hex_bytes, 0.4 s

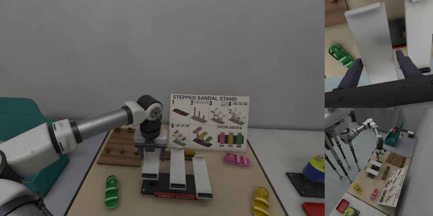R -38 483 387, 1 100 -1, 100 -1 -6, 69. Base. Camera 671, 0 56 83, 100 0 0

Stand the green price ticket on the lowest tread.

85F8FD6758107F65F75F6800800800
